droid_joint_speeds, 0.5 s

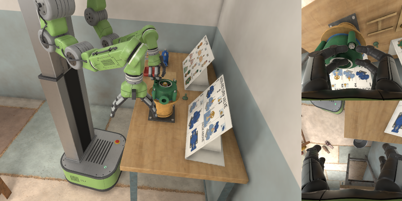R joints 24 -22 91 47 111 158 71, 445 -360 307, 0 -1 -100, 96 28 0, 126, tips 18 -82 142, 18 82 142, -18 82 142, -18 -82 142. L joints -22 -17 43 94 131 129 52, 468 55 218, 28 -7 -96, 22 98 0, 16, tips 19 16 130, 18 -16 130, -18 -16 130, -18 16 130. Torso joints 830. Base. Camera 619 -922 836, -15 77 -62, 97 23 5

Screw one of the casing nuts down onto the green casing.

[0.00, 0.00, 0.00, 0.00, 0.00, 0.00, 0.00, 0.00, 0.000, 0.000, 0.000, 0.000, 0.000, 0.000, 0.000, 0.000, 0.000, 0.000, 0.000, 0.000, -0.23, 0.26, 0.00, -0.34, -1.09, 0.76, 1.60, 0.89, 0.000, -0.003, 0.000, 0.000, 0.003, 0.000, 0.000, 0.000, 0.000, 0.000, -0.002, 0.000, 0.000, 0.000, 0.000, 0.000]
